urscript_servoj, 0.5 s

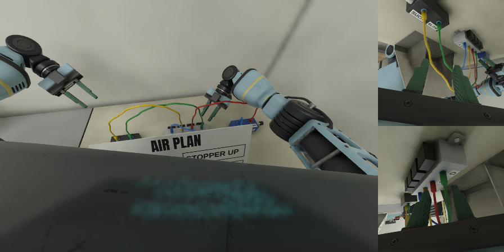R joints 80 7 -75 39 113 -100 -112, 482 -39 102, -58 46 -67, -60 -80 -3, 34. L joints 84 69 -72 73 129 -104 -119, 410 421 233, -26 -68 -68, 81 -54 23, 39. Torso joints 509. Base. Head 6 55. Camera 95 7 573, 56 6 -82, 10 -100 0
servoj([1.3895, 0.1252, -1.3101, 0.6778, 1.9706, -1.7429, -1.9584]) # right
rq_move(176) # right
servoj([1.4615, 1.2018, -1.2548, 1.2789, 2.2598, -1.8107, -2.0819]) # left
rq_move(165) # left
set_torso([0.509])
set_base([0.000, 0.000, 0.0000])
set_head([0.0973, 0.9676])

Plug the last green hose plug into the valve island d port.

servoj([1.5293, 0.1232, -1.2263, 0.6858, 1.9388, -1.7458, -1.9499]) # right
rq_move(166) # right
set_base([0.000, 0.000, 0.0001])
